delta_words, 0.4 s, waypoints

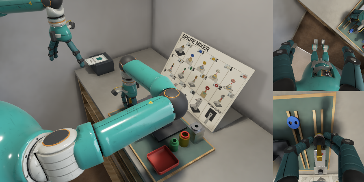R -44 681 735, 0 100 0, -50 0 86, 26, tips 0 -22 146, 12 21 146, -12 22 146. L -289 433 754, 0 100 0, 89 0 -45, 126, tips 0 75 145, 12 -74 147, -12 -74 147. Base. Camera 714, -2 62 78, 100 3 0

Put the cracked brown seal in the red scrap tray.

R right 0 tipaway 0 open 10t500494500i500505500m500504500 B500500500
